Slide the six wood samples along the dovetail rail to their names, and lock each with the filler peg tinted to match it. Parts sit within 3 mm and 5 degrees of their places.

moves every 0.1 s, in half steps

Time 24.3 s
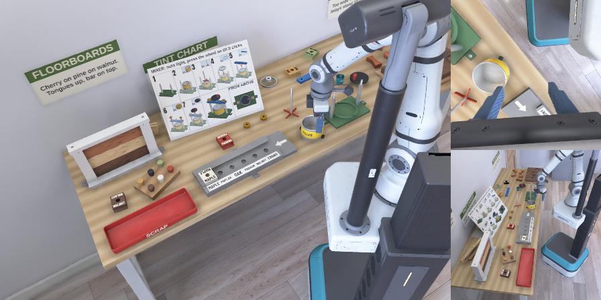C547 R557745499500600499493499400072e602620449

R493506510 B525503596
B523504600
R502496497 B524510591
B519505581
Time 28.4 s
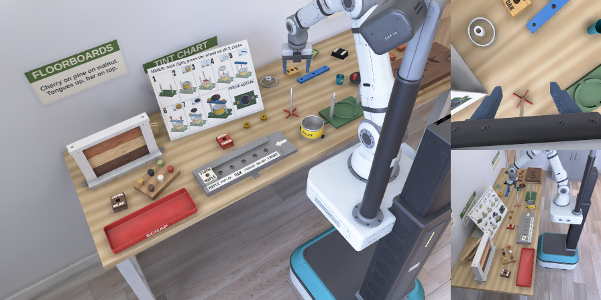C547 R551743576501599512600500494078e582629500

R531538604507468500500
R531540604507466500500
R534538603507466500500
R534536603504466501500
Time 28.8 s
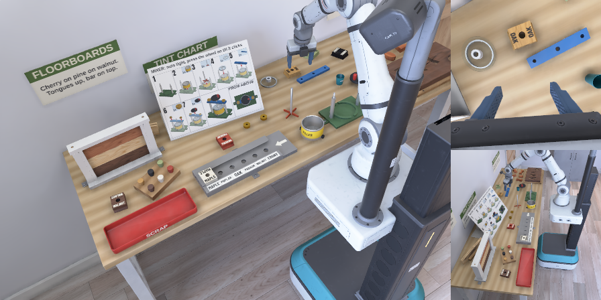C547 R557750594498599516599500514078e583638515

R536532605504468501500
R537528606506468502500
R538524604506468502500
R541520604506466502500
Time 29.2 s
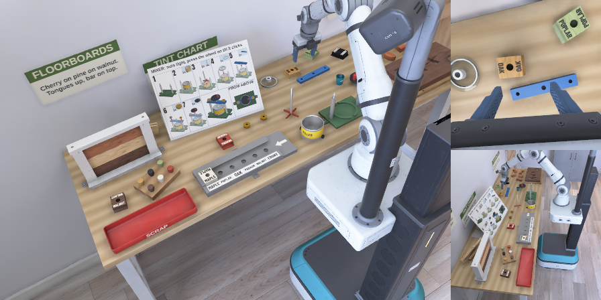C547 R566756618492598518592500539078e586650530

R541516604506466502500
R543514605505466504500
R542514602503468502500
R542520599503468502500
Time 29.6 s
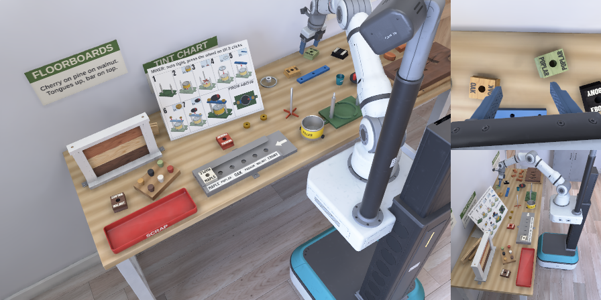C547 R574760640486597518580501560078e592667544

R536526590505470504500
R526538560505474504500
R512544528504482501500
R501530508503490500500
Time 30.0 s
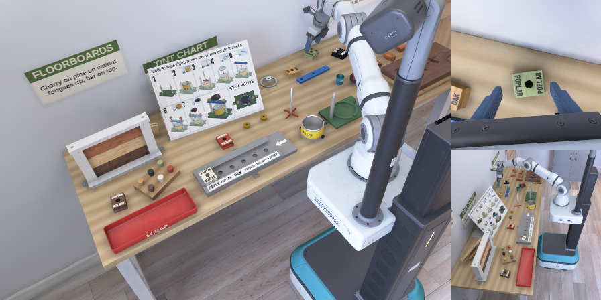C547 R580767653481597517567501574078e596686553

hold
hold
hold
hold
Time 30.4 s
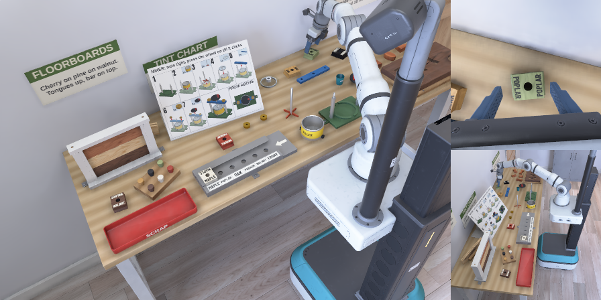C547 R580769653481597517566500575078e596687553

hold
R500514503502498501500
R504530505
R504538505499498502500
